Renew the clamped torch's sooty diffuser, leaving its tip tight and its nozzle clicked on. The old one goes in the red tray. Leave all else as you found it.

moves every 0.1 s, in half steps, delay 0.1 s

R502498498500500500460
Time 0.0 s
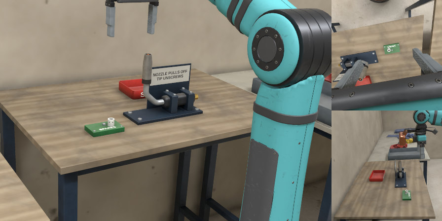C521 R483560552500600500420500440110

R503502504502500502460
R506508511505502503460
R512518528511504506476
R519530545518508511500
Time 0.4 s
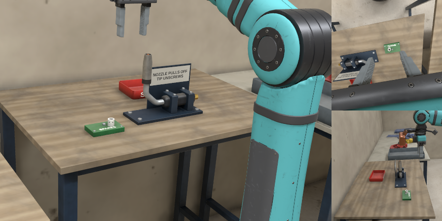C521 R483562554498600502420500440052

R524540561525512515500
R528542570530514521500
R528544572535514522500
R528542572537516521500
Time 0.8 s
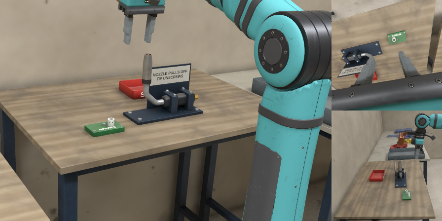C521 R487569565489598518416501446052

R528542570539516521500
R526540568539516521500
R526542570539516521500
R526542572539514521500
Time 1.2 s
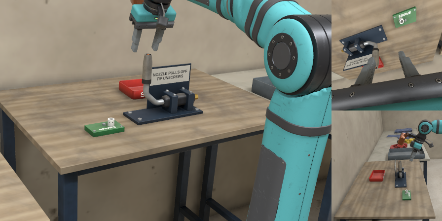C521 R491577577480590540411501454052

R526544572538514519500
R524544571536514515500
R520540559529512513500
R511532545520508508500
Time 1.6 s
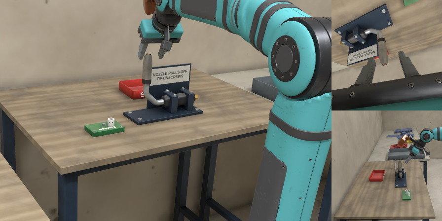C521 R495584589476578558408500462052

R507518527513504506500
R503508514
hold
hold
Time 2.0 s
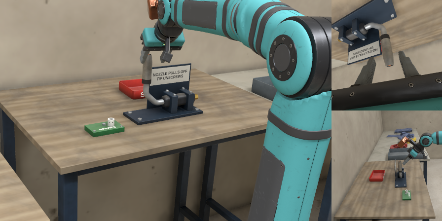C521 R496587593475574563407500463052

hold
hold
hold
R502496498
R501494496
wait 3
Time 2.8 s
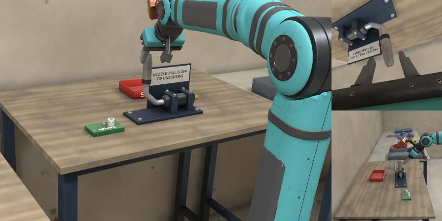C521 R496587593475574563407500463052

R500500500
R497508507
R493522518
R486538533
R481552547
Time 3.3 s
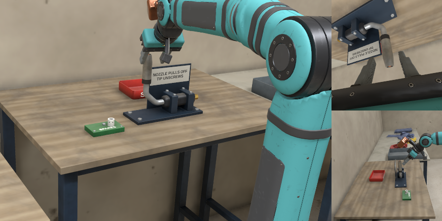C521 R495589595475574563407500463052

R481554549
R482550544
R487536529
R493522518
